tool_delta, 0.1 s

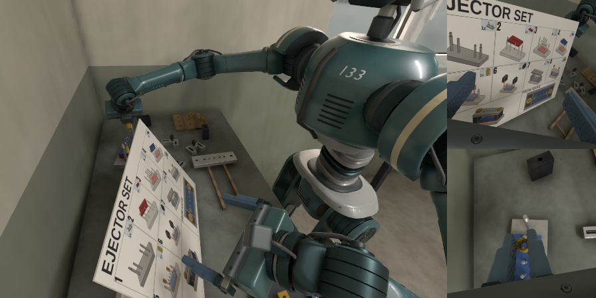R -326 432 749, -23 78 58, 93 0 37, 15. L 5 331 230, -72 40 56, 49 -28 83, 110. Base. Camera 1424, 4 58 81, 100 -7 0

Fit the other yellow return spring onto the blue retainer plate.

R493499507500500500485 L500500500 B500500500
